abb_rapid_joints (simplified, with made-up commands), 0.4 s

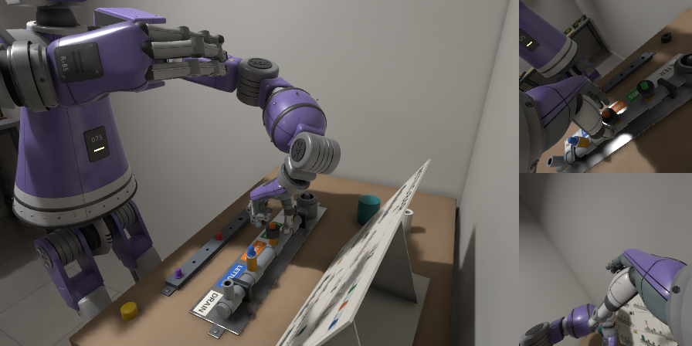R joints 37 57 -9 127 -88 35 -125, 416 -106 1315, 4 97 -24, 95 4 30, 96, tips 15 -12 123, 21 106 124, 4 106 125, -13 107 122. L joints 86 19 -98 63 107 -102 -141, 420 118 944, 1 0 -100, 99 -10 1, 46, tips 15 -16 124, 24 -77 126, 6 -78 126, -10 -40 65. Torso joints 529. Base. Camera 712 -427 1356, -46 78 -42, 87 49 -4
T_ROB_R: MoveAbsJ [37.4,56.9,-9.4,127.4,-87.8,35.4,-125.1], v10, fine, tool0;
T_ROB_R: g_MoveTo 96.0;
T_ROB_R: Set_thumb [15.0,-12.0,123.1];
T_ROB_R: Set_index [21.1,105.6,124.2];
T_ROB_R: Set_middle [4.0,106.3,125.3];
T_ROB_R: Set_ring [-12.5,106.7,121.6];
T_ROB_L: MoveAbsJ [86.2,19.2,-97.9,63.0,106.6,-101.9,-141.1], v10, fine, tool0;
T_ROB_L: g_MoveTo 46.3;
T_ROB_L: Set_thumb [15.3,-16.2,124.3];
T_ROB_L: Set_index [23.5,-77.1,125.6];
T_ROB_L: Set_middle [6.0,-77.9,125.7];
T_ROB_L: Set_ring [-9.7,-40.1,65.3];
Set_torso [528.9];
Set_base [0.0,0.0,0.0];

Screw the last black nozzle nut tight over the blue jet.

T_ROB_R: MoveAbsJ [37.5,56.9,-9.4,127.4,-87.9,35.4,-125.0], v10, fine, tool0;
T_ROB_L: MoveAbsJ [90.5,31.8,-95.2,77.2,112.4,-102.1,-129.0], v200, fine, tool0;
T_ROB_L: g_MoveTo 46.4;
T_ROB_L: Set_thumb [14.9,-15.9,124.3];
T_ROB_L: Set_index [23.3,-77.6,125.5];
T_ROB_L: Set_middle [6.0,-78.0,125.5];
T_ROB_L: Set_ring [-9.7,-40.2,65.4];
